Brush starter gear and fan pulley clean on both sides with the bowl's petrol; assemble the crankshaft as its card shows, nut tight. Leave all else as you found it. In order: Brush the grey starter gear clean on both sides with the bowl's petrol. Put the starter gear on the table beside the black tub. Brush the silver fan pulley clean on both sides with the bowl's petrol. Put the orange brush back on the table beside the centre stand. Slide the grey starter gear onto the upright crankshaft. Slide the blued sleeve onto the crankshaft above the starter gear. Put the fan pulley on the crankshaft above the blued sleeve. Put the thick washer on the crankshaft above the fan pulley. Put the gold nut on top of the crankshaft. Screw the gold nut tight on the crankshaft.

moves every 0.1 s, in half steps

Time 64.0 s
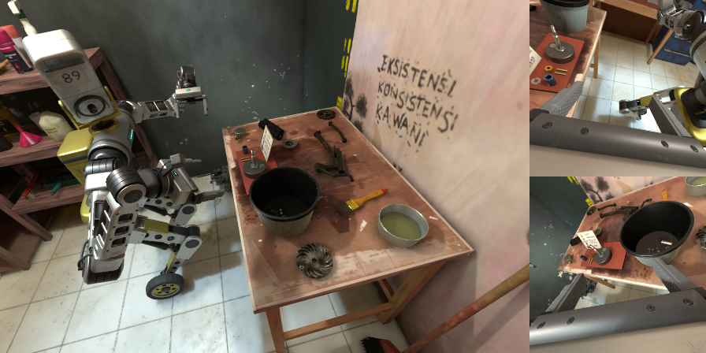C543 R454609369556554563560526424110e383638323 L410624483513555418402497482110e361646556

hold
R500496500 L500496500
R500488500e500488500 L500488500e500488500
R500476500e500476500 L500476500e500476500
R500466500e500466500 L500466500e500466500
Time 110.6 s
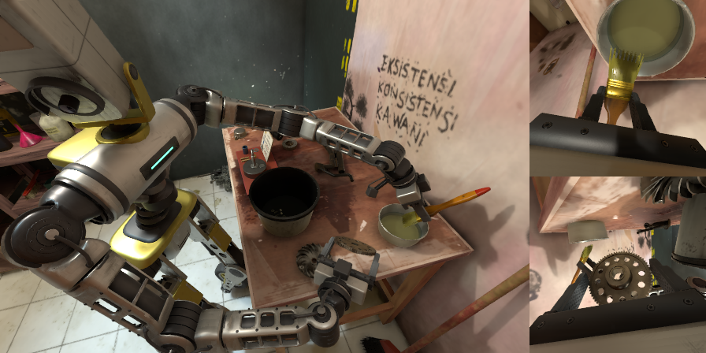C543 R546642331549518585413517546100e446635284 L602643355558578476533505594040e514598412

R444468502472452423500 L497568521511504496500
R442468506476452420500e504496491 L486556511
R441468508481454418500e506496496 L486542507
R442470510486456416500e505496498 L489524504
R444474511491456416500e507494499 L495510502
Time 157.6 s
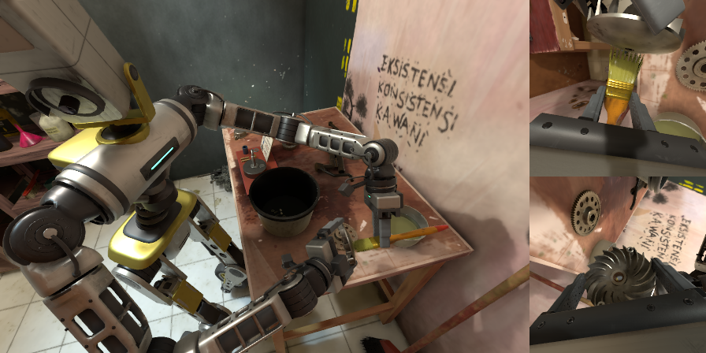C543 R542637332564532570474423559106e441630267 L562635329504584446508554584040e512603411

L553490518505502485500
R500500500503500504500 L573494537513504473500
R500500500507504510500 L588498552519506458500
R498500499518508524500 L601508567525508446500
R497500501531514539500 L604518575531510439500
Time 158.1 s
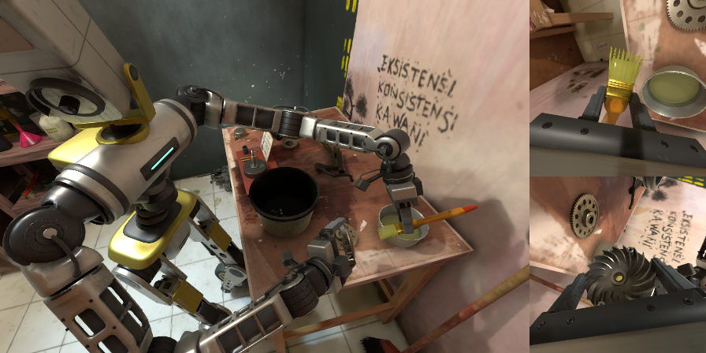C543 R542637332563533570483418554106e441630267 L582634340528586457526536589040e514597411

R497502501543520555500 L599528573530512441500
R496504500550524568500e503506517 L586540562527512446500
R495502497552526573500 L559554549521508459500
R496502500553526576500 L530562536515506474500
R496502500549524578500 L504566524506504487500
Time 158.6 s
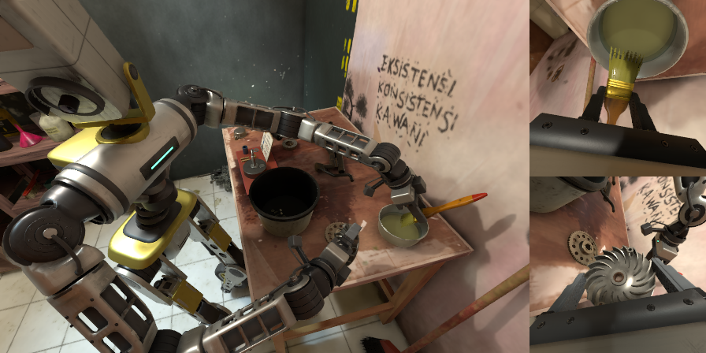C543 R541638332557538573546412510106e443631270 L601646355559575471543501590040e512601415

R496502500549524580500 L489560515502500496500
R493502501546524581500 L485544508
R493502501542524584500e521492512 L489526504
R494502499537522586500 L495514502500500500500
R493504501534522587500
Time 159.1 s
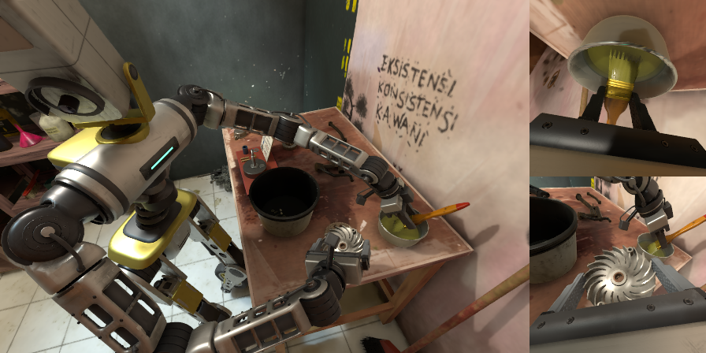C543 R540639333540545580591474468106e448629273 L599656358560575472543500590040e510605418

R491508500529522589500 L498500499
R491508500524522591500
R491510500518522590500
R489514499513522590500
R489512499508520583500 L500500500
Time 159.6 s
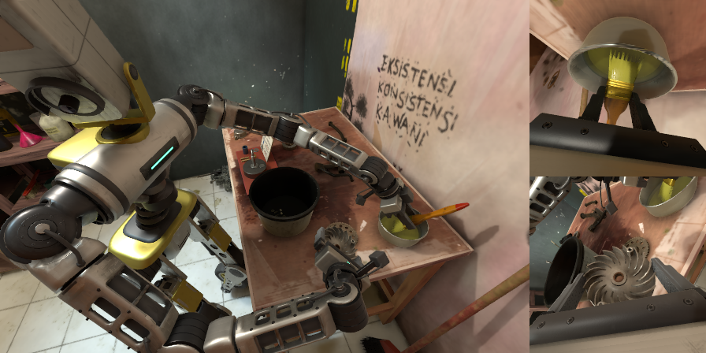C543 R537642333516552584569555453106e458622275 L599657358560575472543500590040e510605418

R492510498504518572500e534476522
R496508500500512551500
R498506499499508530500
R498502499498504514500
R498500499
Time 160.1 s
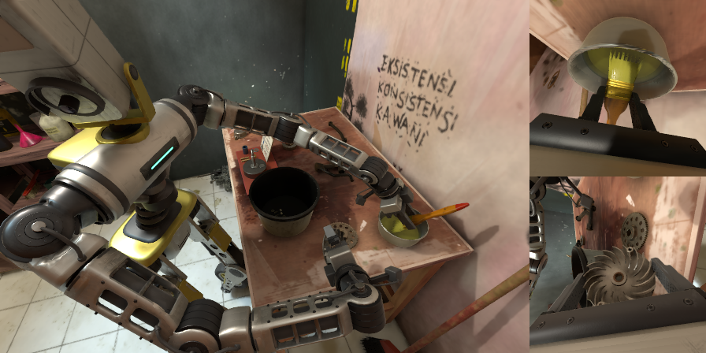C543 R536644332501555583535578448106e463617278 L599657358560575472543500590040e510606418

hold
hold
R500498500502500501500 L503492499
L505484498
L509470495
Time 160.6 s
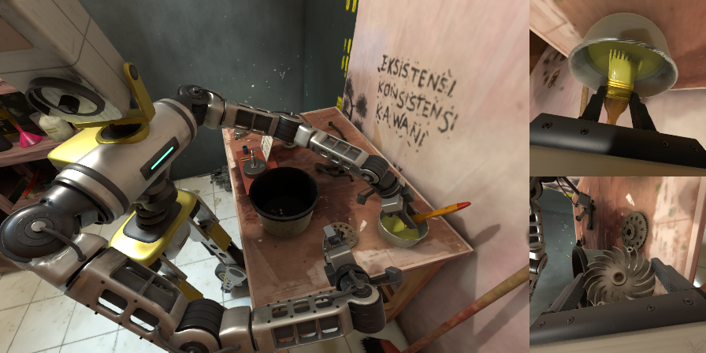C543 R536644332501555584534578448106e463617279 L600655357560575472543500590040e510605417

R500500500 L512458493
L512446488497502501500
L505440485496502503500
L483436479492506507500e506484507
L458438472488510512500
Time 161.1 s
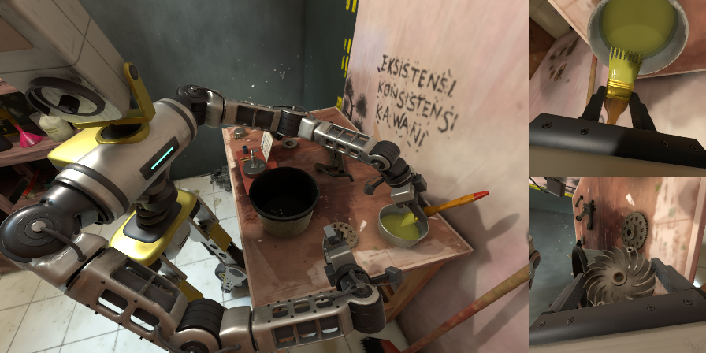C543 R536644332501555584534578448106e463617279 L600641354557575468545504589040e513599417

L427442462482514516500
L406446456475518519500
L390454451473524525500
L385460448472528527500
L383468448470528526500
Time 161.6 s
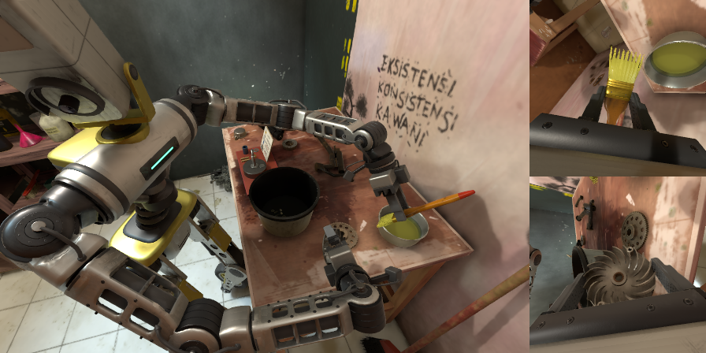C543 R536644332501555584534578448106e463617279 L575627342535574443557531576040e510600427

L383478452470528526500
L394490462476524522500
L412500472481520518500
L436508486488514512500
L460510497
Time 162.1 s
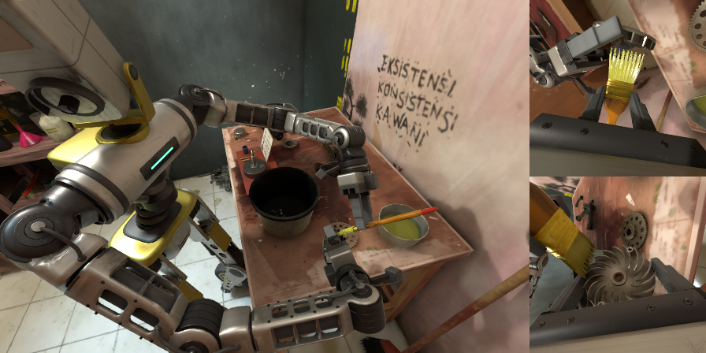C543 R536644332501555584534578448106e463617279 L550624333509565425563555556040e506605433

L480508500497502501500
L491506500
hold
hold
hold
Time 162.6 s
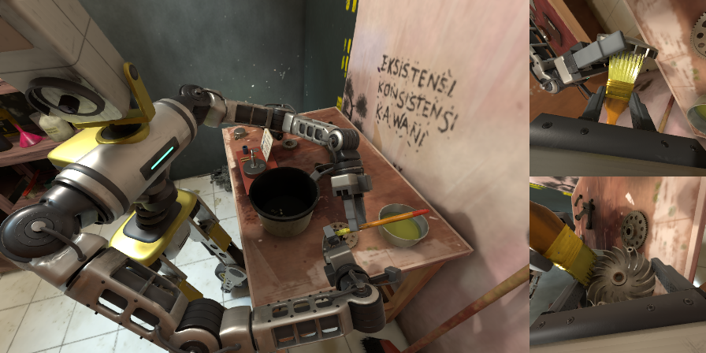C543 R535644332501555583535578448106e463617279 L547625333509564424563556554040e505606434

L479484484
L464472472
L488492492
L519520520
L541538539500502504500
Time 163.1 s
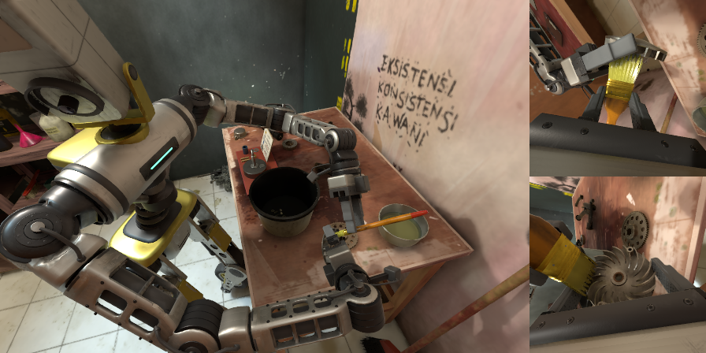C543 R535644332501555584535578448106e463617279 L546625332509564424563556555040e505606434

L539538538
L507510510
L471478478
L451460459
L454464461
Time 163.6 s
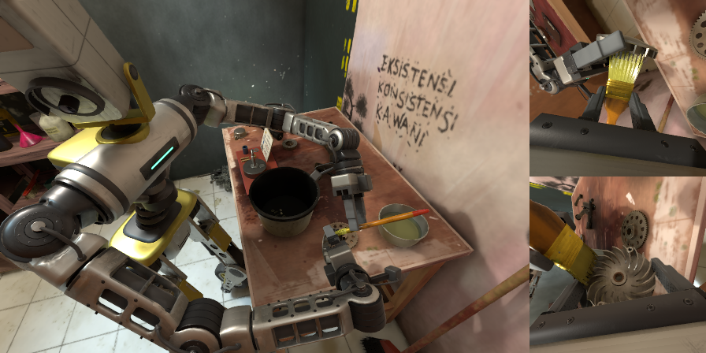C543 R535644333501555584535578448106e463617279 L546624332509565424563555555040e505606434

L486492491
L518520519
L540538541
L541538539
L507510510
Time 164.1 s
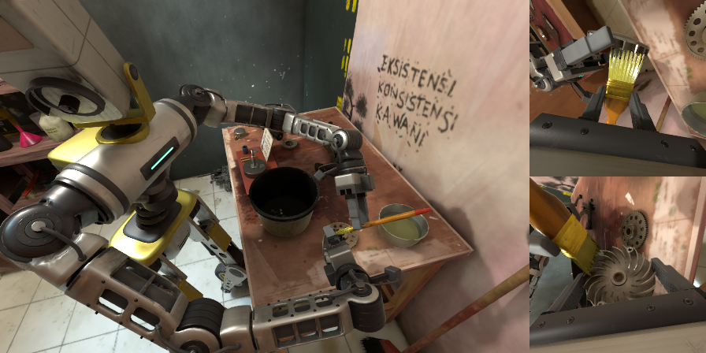C543 R535645333501555583534578448106e463617279 L551628336508564424563556554040e504607435

L472478476e504500491
L451460459e508498484
L453464463
L486492491
L517520517
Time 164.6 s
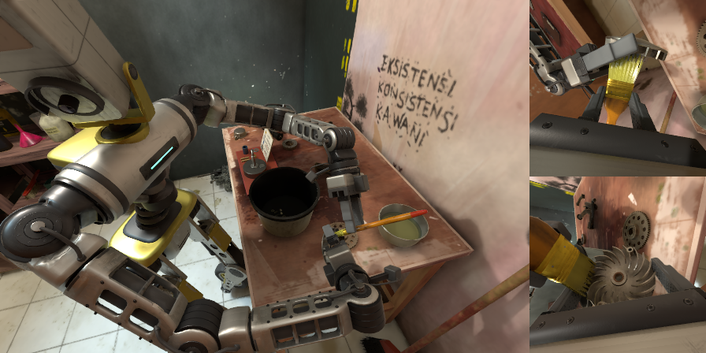C543 R535644332501554584536578449106e463617278 L545623330510565425563554555040e505606433

L539538538
L541538539
L508510511
L471478478
L451460459
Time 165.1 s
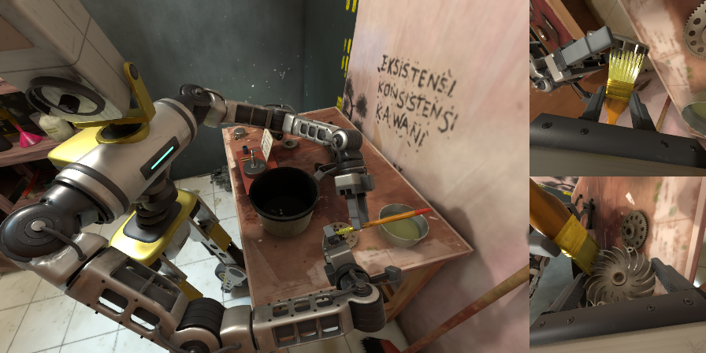C543 R535644333500555583535578448106e463617279 L549626334509565424563555554040e504607434

L453464463
L486492491
L518520519
L539538538
L541538539
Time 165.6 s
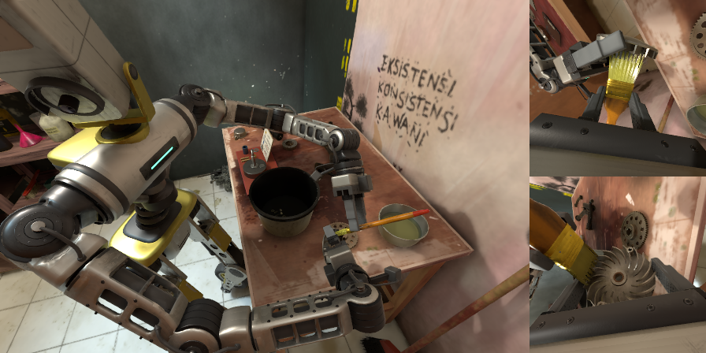C543 R535644333501555583535578448106e463617279 L549627334508564424563556554040e504607434

L508510511
L471478478
L451460459
L455464464
L488494492
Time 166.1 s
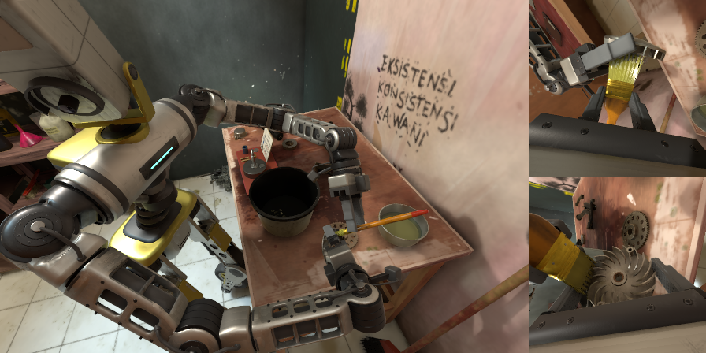C543 R535644333501554584536578449106e463617279 L545623331510565425563554556040e505606433

L518520519
L539538538
L539538538
L508510511
L473478478
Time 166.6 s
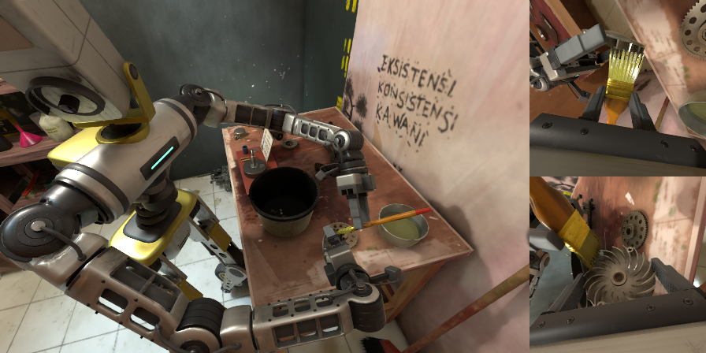C543 R535644333500555583535578448106e463617279 L551628336508565424563556554040e504607435

L451460459
L453464463
L486492491
L518520519
L539538538
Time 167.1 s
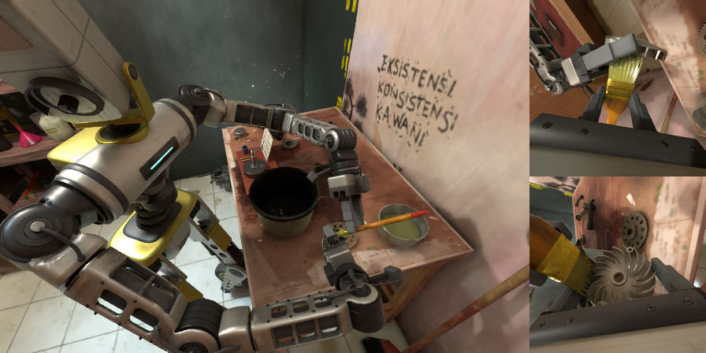C543 R535644332501555584535578448106e463617279 L546624332509565424563556555040e505606433

L541538539
L508510511
L475482482
L471478478
hold
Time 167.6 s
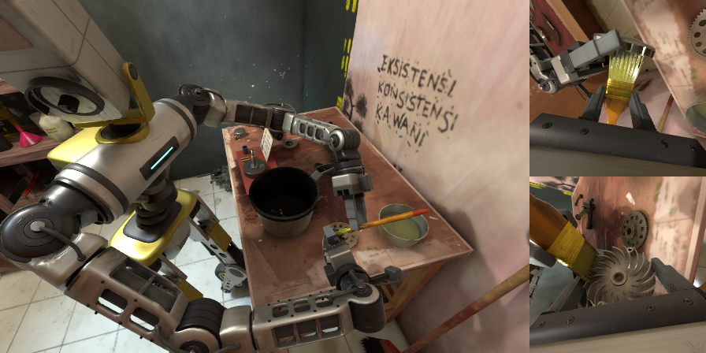C543 R535644332500555584535578448106e463617279 L548626333509565424563555555040e505606434

L496500498
hold
L498500499
L504496497
L512490497
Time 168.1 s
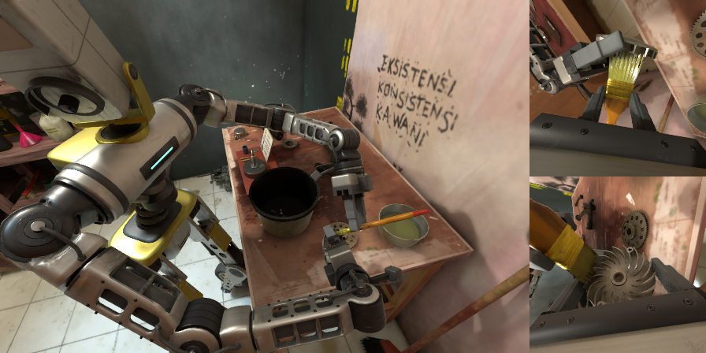C543 R536644332501555584535578448106e463617279 L548625333508565424563556554040e505606434

L532484497503498499500
L554482503505494494500
L579492515513486486500
L600506531520480481500
L614522544525476474500
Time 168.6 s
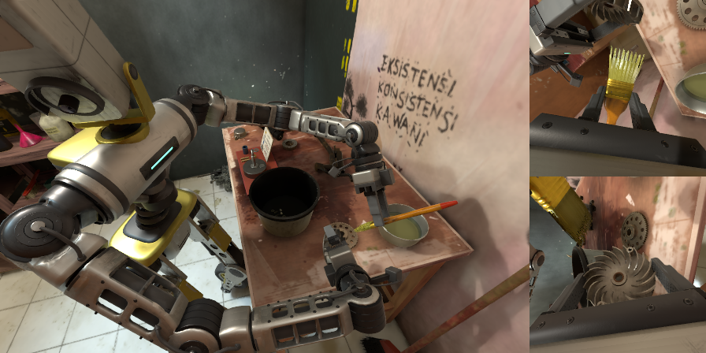C543 R536644332501555584534578448106e463617279 L565623336520570432562545565040e509601428

L620538554529472472500
L621546557531470471500
L617552557531472472500
L601558554525474474500
L579566548522478477500
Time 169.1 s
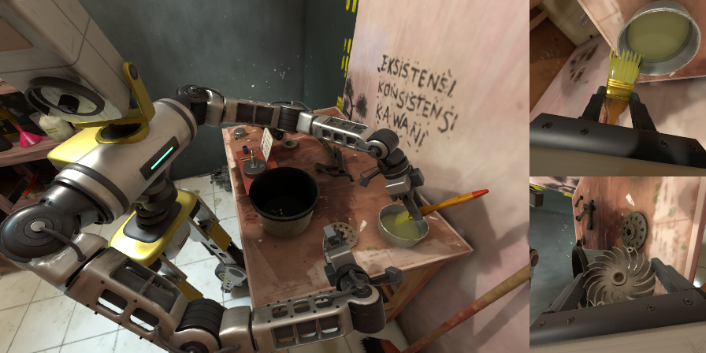C543 R536644332501555584534578448106e463617279 L595636350552576461550511586040e512598419

L547570537517486483500
L516572527509492491500
L494566517
L486554511501498498500
L489536506
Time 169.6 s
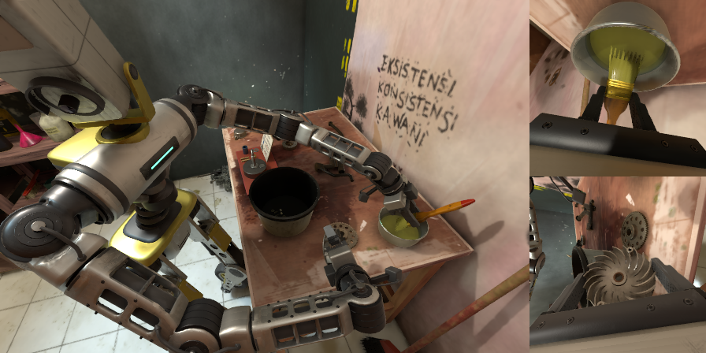C543 R536644332501555584534578448106e463617279 L600654357560574471543500590040e511604418

L492520503
L496508500
hold
hold
L503492499
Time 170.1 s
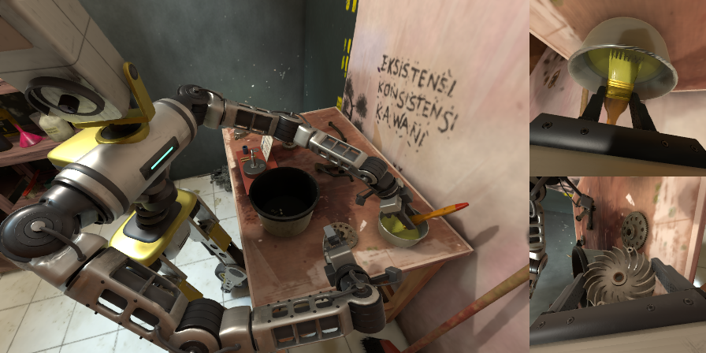C543 R536644332501555584534578448106e463617279 L599657358560574471543500590040e510605418

L505484498
L509470495
L512458493
L512446488499500502500e510482489
L505438485496502503500e511482492
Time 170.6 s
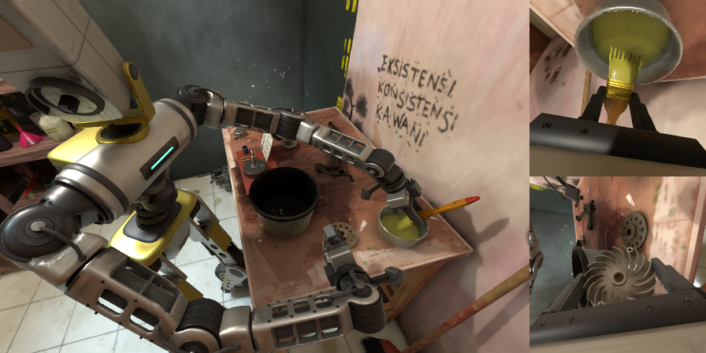C543 R536644332501555584534578448106e463617279 L601648356560574471543500590040e512602416

L483438479492506507500
L458438472486510511500
L429442462481516518500
L407446454476520522500
L393454450473522525500
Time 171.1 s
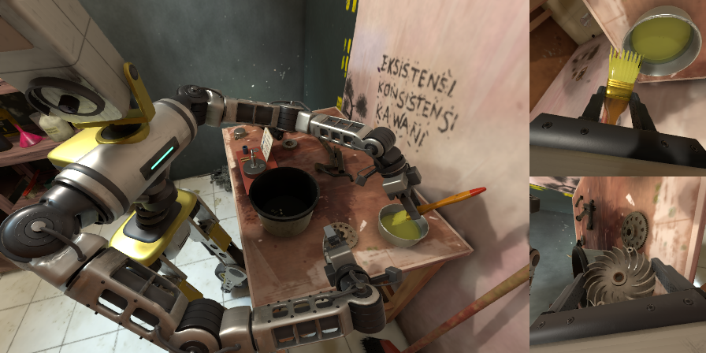C543 R536644332501555584534578448106e463617279 L588631347546576454552518583040e512599423

L385460448472524527500
L383468448472528527500
L384476450472528527500
L395490460476526522500
L412500472481520518500
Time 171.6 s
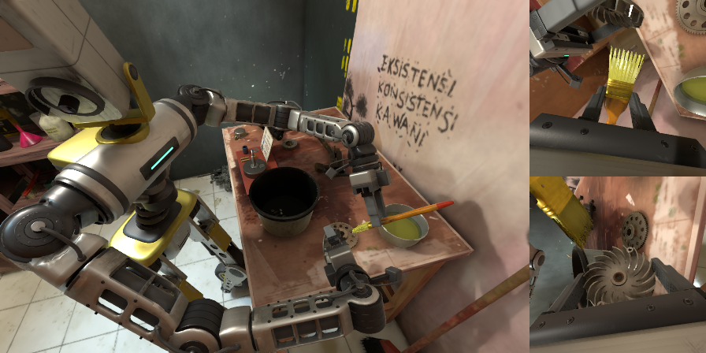C543 R536644332501555584534578448106e463617279 L558624334516569429561549562040e508603430

L438506486488512512500
L461510497495506506500
L479508501
L491506500
L497502501
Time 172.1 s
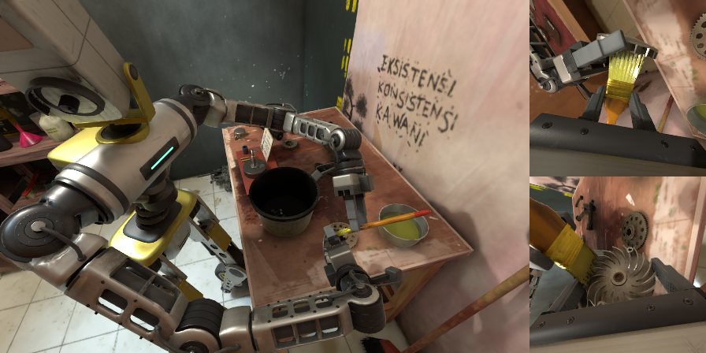C543 R536644332501555584534578448106e463617279 L548625333508565425562556555040e505606433

hold
hold
hold
L497500501
L497502501
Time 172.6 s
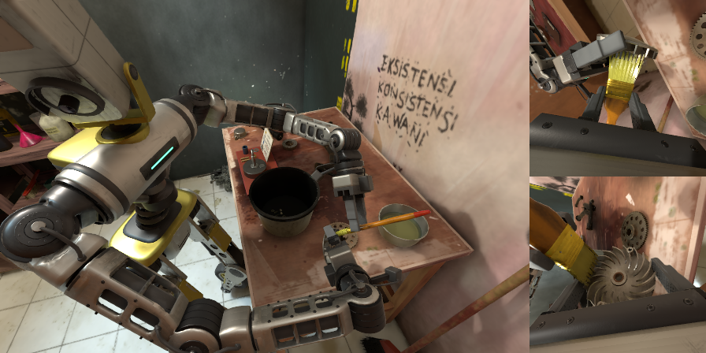C543 R536644332501555584535578448106e463617279 L548625333508565425562556555040e505606433

L497502501
hold
hold
L497502501
L494500499
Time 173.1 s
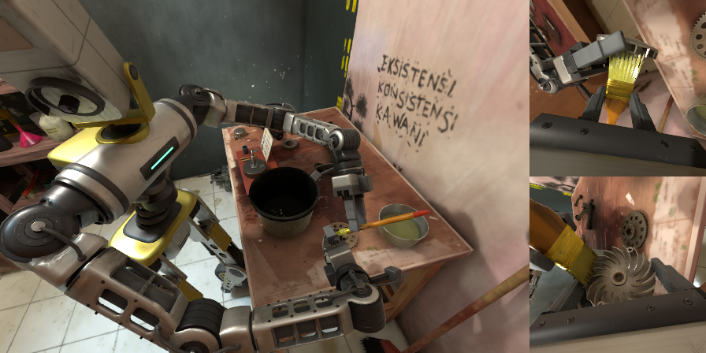C543 R535644332501555584535578448106e463617279 L547626333508565425562556555040e505606434

L476484485
L466474473
L486494491
L518520519498504504500
L539540540
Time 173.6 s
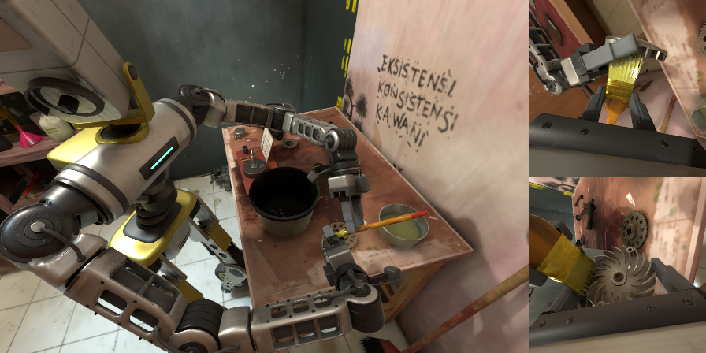C543 R535644332501555583535578448106e463617279 L546625332509565425562556555040e505606433

L539538538
L507512510
L471478478
L451460459
L454464461
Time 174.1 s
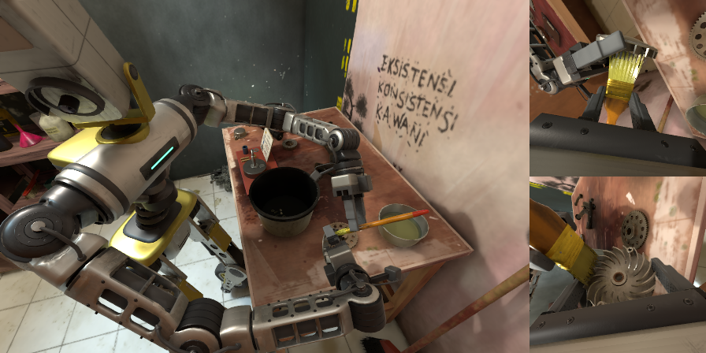C543 R535644333500555584535578448106e463617279 L546624332509565425562555555040e505605434

L486494491
L518522519
L539540540
L539538540
L506510511
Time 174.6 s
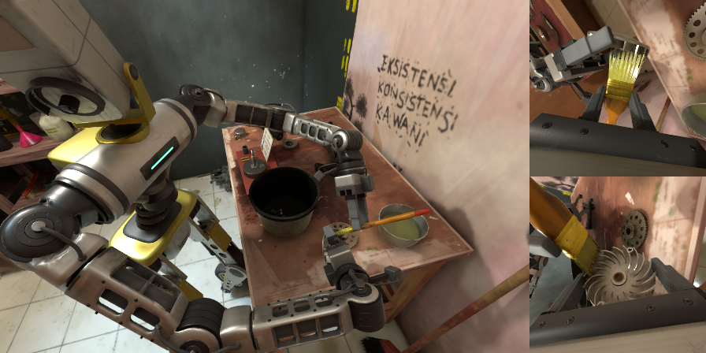C543 R535645333500555583535578448106e463617279 L551629336508565424562556555040e504606435

L471478478
L451460457
L454464461
L486494491
L518522519
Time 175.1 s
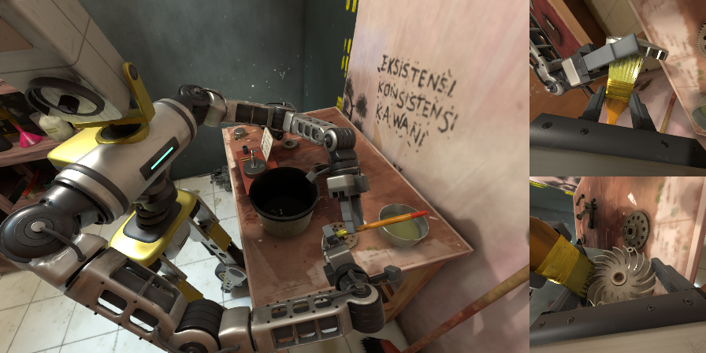C543 R535644332501555584536578449106e463617278 L545623330510565425563554556040e506605433

L539540540
L539538540
L507510510
L471478478
L451460457
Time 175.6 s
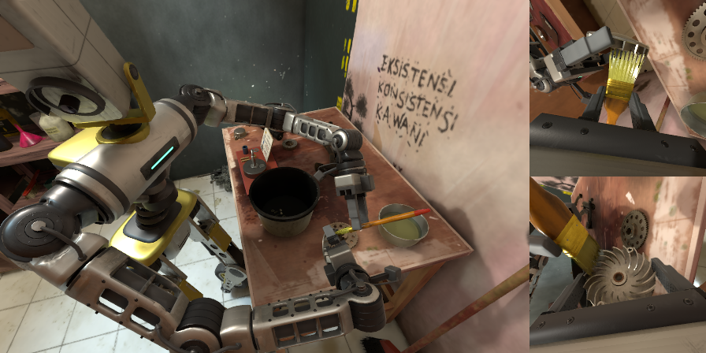C543 R535644333500555583535578448106e463617279 L549627334508565425562556555040e505606434

L454464461
L486494491
L517522521
L539540540
L539538538
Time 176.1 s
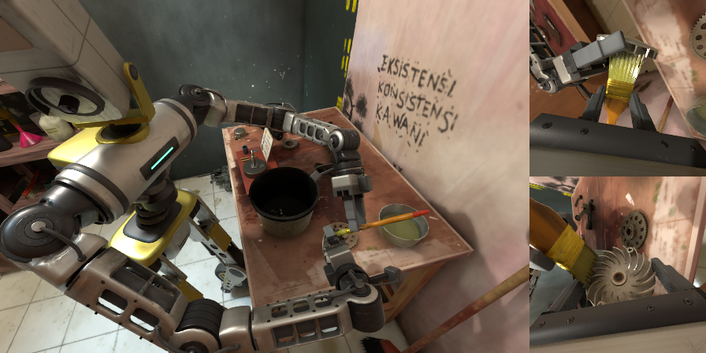C543 R535645333501555583535578448106e463617279 L549627334508565424562556555040e505606434

L508510511
L473478478
L451460459
L453464463
L486494491
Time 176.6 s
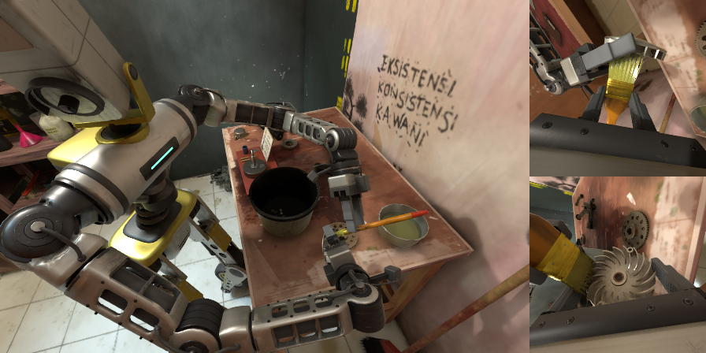C543 R535644333501555584536578449106e463617278 L545623331510566425562554556040e506604433

L518522519
L539540540
L539538540
L507510510
L476482480
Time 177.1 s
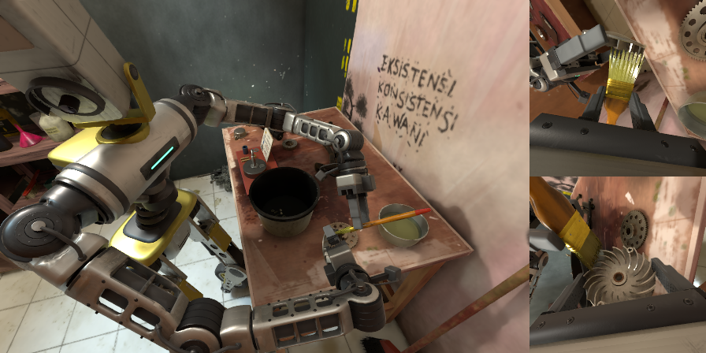C543 R535645333500555583535578448106e463617279 L551629336508565424562556555040e504606435

L472478476
hold
hold
hold
L502496496
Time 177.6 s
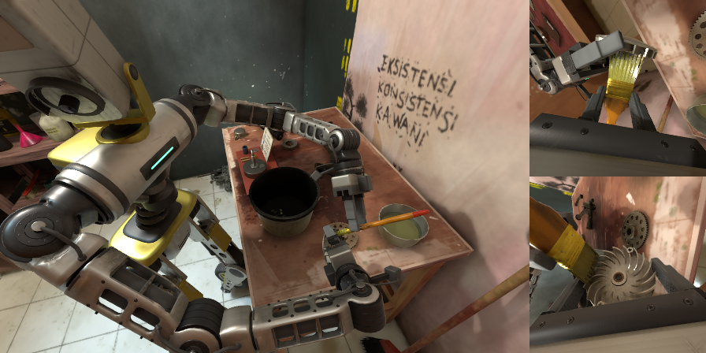C543 R535644333501555584535578448106e463617279 L547626333508565425563555555040e505605434

L511490496
L532484497503498499500
L556482504505494494500
L581492516513486486500
L600506531520480481500
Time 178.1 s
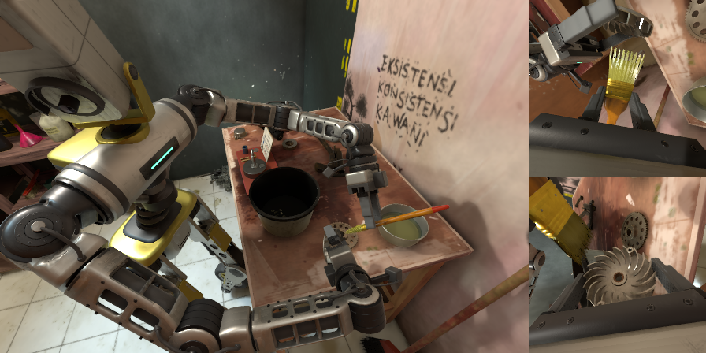C543 R536644332501555584534578448106e463617279 L559623334514569429562550561040e509602429

L614522544525476474500
L620536554529472472500
L621546559530472470500
L617552557529472472500
L602558552525474474500
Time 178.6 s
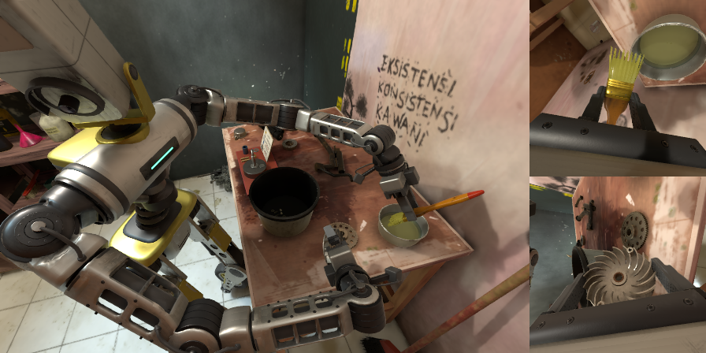C543 R536644332501555584534578448106e463617279 L590633348546576455553517583040e512597422

L580564546522478477500
L547570537517486483500
L516574527509492491500e489534490
L494566517504496495500
L486554511
